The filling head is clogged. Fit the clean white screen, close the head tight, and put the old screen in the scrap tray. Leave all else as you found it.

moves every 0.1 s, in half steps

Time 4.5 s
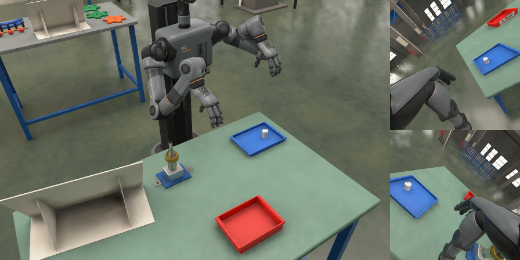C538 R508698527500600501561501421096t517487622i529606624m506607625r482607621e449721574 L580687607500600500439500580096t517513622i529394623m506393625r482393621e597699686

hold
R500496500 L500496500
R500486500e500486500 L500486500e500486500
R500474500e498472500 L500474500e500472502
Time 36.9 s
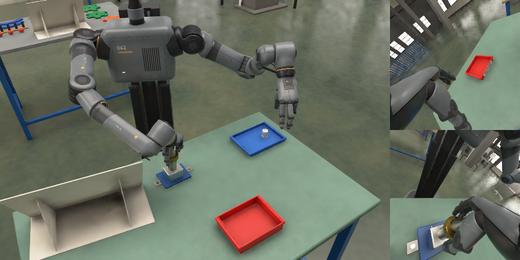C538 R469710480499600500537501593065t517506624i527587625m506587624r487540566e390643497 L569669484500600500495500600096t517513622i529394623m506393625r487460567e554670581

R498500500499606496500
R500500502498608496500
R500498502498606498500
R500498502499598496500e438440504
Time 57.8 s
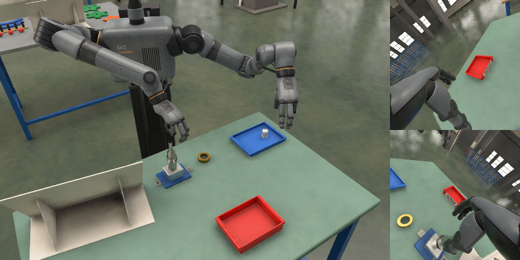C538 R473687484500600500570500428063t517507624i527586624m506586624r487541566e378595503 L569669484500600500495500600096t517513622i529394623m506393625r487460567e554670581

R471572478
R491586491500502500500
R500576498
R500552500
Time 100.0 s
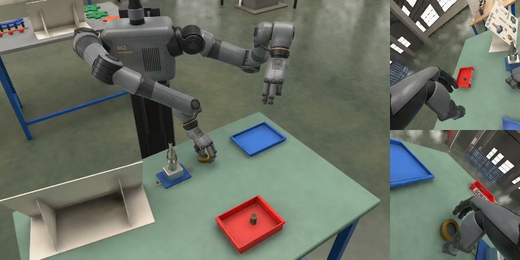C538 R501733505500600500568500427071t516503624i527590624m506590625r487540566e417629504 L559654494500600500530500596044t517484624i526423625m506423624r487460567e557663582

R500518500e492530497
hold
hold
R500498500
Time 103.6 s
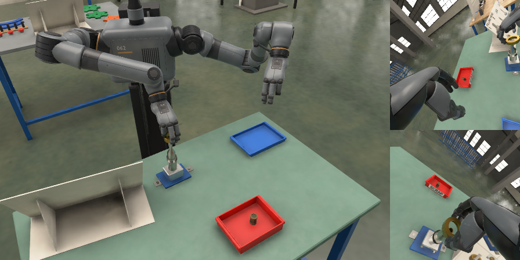C538 R469688481500600500540500408045t516514623i526575625m506575625r487542557e377605499 L558654494501600500530500596044t517484624i526423625m506423624r487460567e557663582

R495580495500502500500
R500564502
R500542502
R498522500
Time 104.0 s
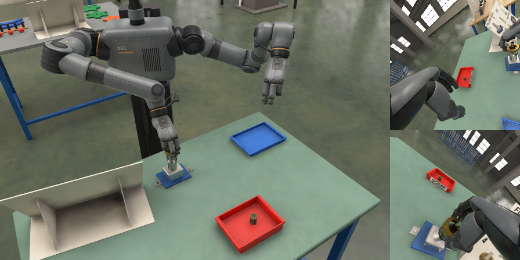C538 R469703481500600500539500408045t516514623i526575625m506575625r487542557e380612497 L559654494500600500530500596044t517484624i526423625m506423624r487460567e557663582

R498506500
hold
hold
hold
R500500500
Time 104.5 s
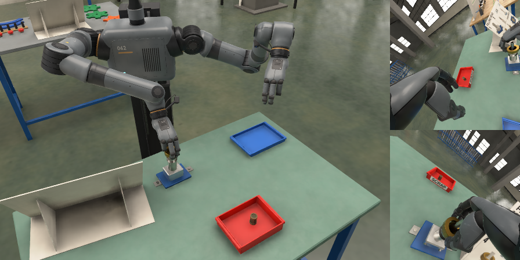C538 R469703481500600500539500408045t516514623i526575625m506575625r487542557e380613496 L559654494500600500530500596044t517484624i526423625m506423624r487460567e557663582

R500502498
R500506500t505532492r500501499
R500508500
R500510500
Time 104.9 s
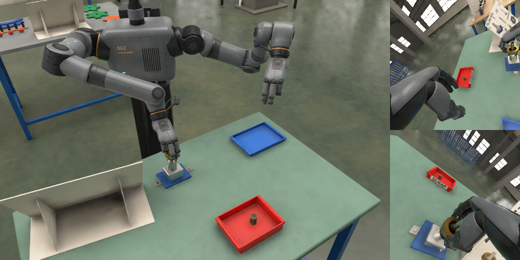C538 R469705480500600500539500408045t518514624i526575625m506574624r486543556e380613496 L559654494500600500530500596044t517484624i526423625m506423624r487460567e557663582

R500510500
R500510500
R500510500
R500510500
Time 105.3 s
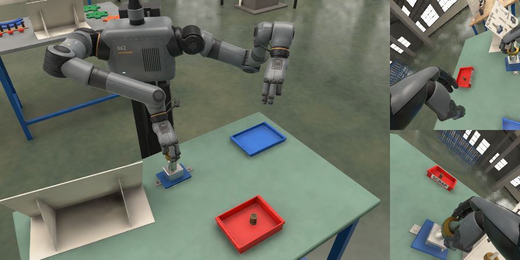C538 R469708480500600500539500408045t518514623i526575625m506574624r486543556e381615496 L559654494500600500530500596044t517484624i526423625m506423624r487460567e557663582

R500510500
R500510502
R500512502t502533492m500485495
R500498500
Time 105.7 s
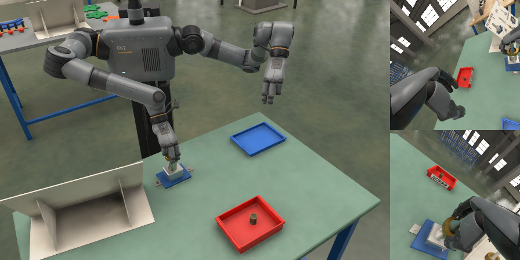C538 R469708480500600500539500408045t518513623i526575624m506574624r486543556e381616496 L558654494501600500530500596044t517484624i526423625m506423624r487460567e557663582

R500498500
hold
hold
hold
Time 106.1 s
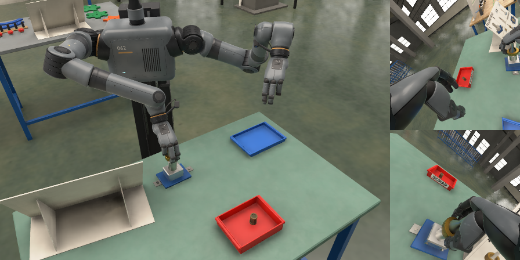C538 R469708480500600500539500408045t517513623i526575624m506574624r486543556e381616496 L558654494500600500530500596044t517484624i526423625m506423624r487460567e557663582

hold
R502500502500516500500
R502502502500536500500
R500502502500566500500
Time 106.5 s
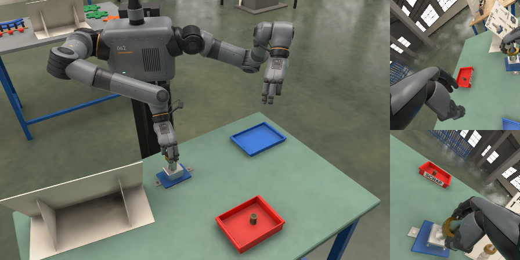C538 R469708480500600500521500402045t516513623i526575624m506574624r486543556e384616496 L558654494501600500530500596044t517484624i526423625m506423624r487460567e557663582

R500502502500594500500
R502502502500608500500
R502502502500610500500
R502502502500610500500
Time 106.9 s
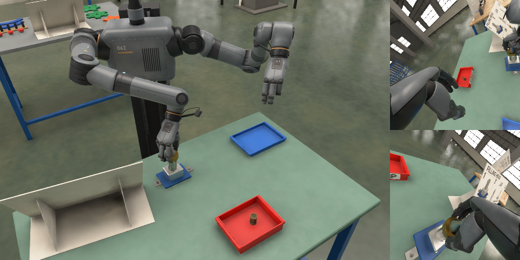C538 R469709480500600500453500412045t515514623i526575624m506575624r486543556e399624497 L558654494501600500530500596044t517484624i526423625m506423624r487460567e557663582

R502502502500610500500
R502502502500610500500e568538523
R502502502500610500500t506533492m500484495e564522526
R504502499500610500500
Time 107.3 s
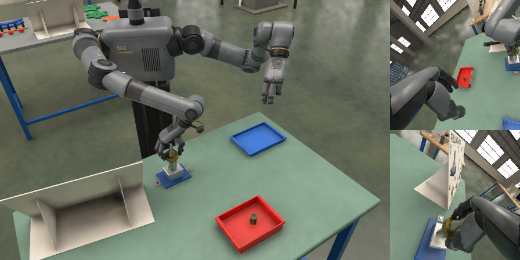C538 R469709481499600500401499484045t515514623i526575624m506575624r486543556e413631502 L558654494501600500530500596044t517484624i526423625m506423624r487460567e557663582

R504502499500610498500
R502502500500612498500e522536515
R502502498500610498500e513524508
R502502498500610498500e496518497
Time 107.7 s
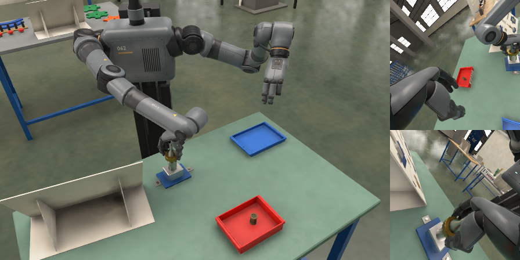C538 R469709481499600500422499562045t517514623i526576625m506575624r486543556e418639505 L559654494501600500530500596044t517484624i526423625m506423624r487460567e558664582

R502502498500610498500e470510486
R502504498500610498500
R499504496500612498500
R499504496500612498500
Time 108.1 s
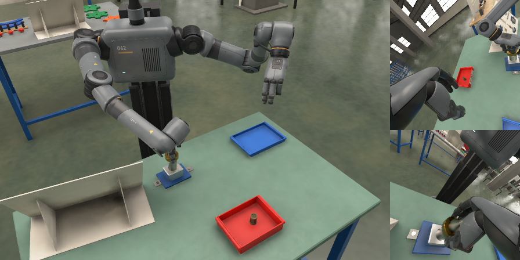C538 R469709481500600500493500600045t517514623i526576625m506575624r486543556e407641500 L559654494500600500530500596044t517484624i526423625m506423624r487460567e557663582

R498504498500612498500
R498504498500612498500
R498504498500610498500
R496504499500610498500
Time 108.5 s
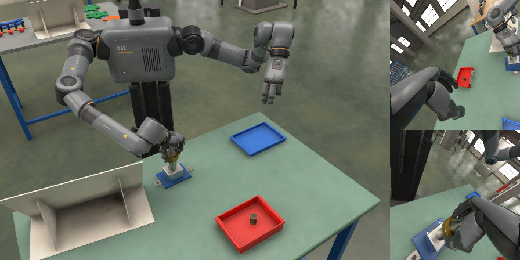C538 R469709481500600500569500573045t517514623i526576624m506575624r486543556e382643496 L559654494500600500530500596044t517484624i526423625m506423624r487460567e557664582

R496504499500608498500
R496504501500596498500
R496504501500578498500
R496504501500544500500
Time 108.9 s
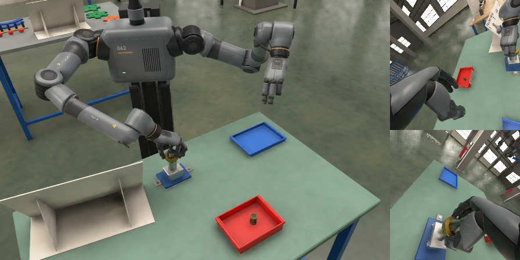C538 R469709480501600500599499517045t517514623i526576624m506575624r486543556e366637497 L559654494500600500530500596044t517484624i526423625m506423624r487460567e557663582

R496504502500514500500
hold
hold
R498498500500500500500
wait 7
Rt504530494m500485495
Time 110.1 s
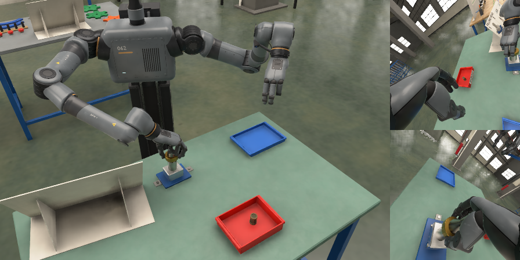C538 R469709480501600500599499515045t517514623i526576624m506575624r486543556e365635497 L559654494500600500530500596044t517484624i526423625m506423624r487460567e558663582

R498502500500498500500t502515498i499491499m500492498
R496504502500496502500t500499500i500501500m500500501
R496504502500490502500m500501500
R496504502500482500500t500499500i500501500m500501500
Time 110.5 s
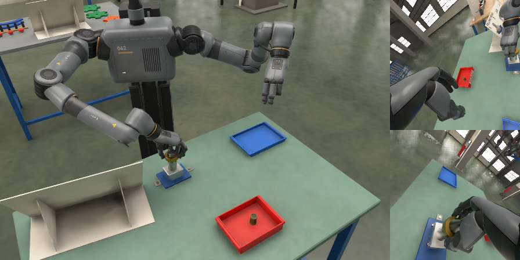C538 R469709481500600500598500518049t517512623i526578625m506577625r486543556e365636497 L559654494500600500530500596044t517484624i526423625m506423624r487460567e557663582

R498504500500466500500t500498500i500501500m500501499
R498502500500448502500t500497500i500502500m500502500
R498502500500426502500t500493500i501508500m500509500r500498504
R500500500500406500500i501511500m500511500r500499505
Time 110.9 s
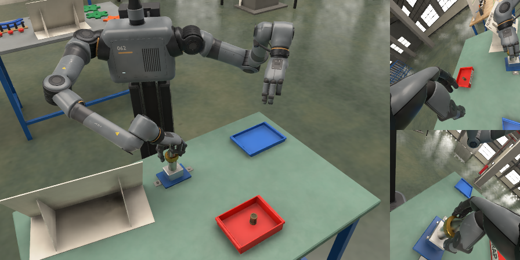C538 R469709480500600500584500554056t517509623i527582625m506581625r486542557e372642496 L558654494501600500530500596044t517484624i526423625m506423624r487460567e557663582

R502498500500396500500t500497500i501507500r500499505
R502498500500394502500i500501500m500502500r500499506
R502500500500394502500
R502498500498394502500m500498500r500499504
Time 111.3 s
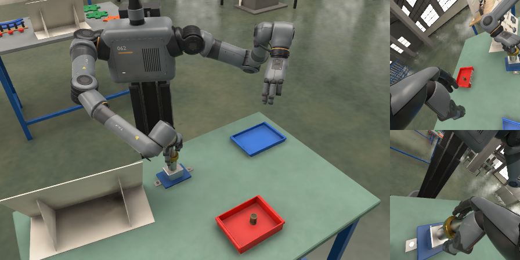C538 R469709480501600501521499598066t517506623i527588625m506588625r487541565e395643497 L559654494501600500530500596044t517484624i526423625m506423624r487460567e557663582

R500498500498394502500
R500498500498394502500
R500498500498394502500
R500498500496392502500
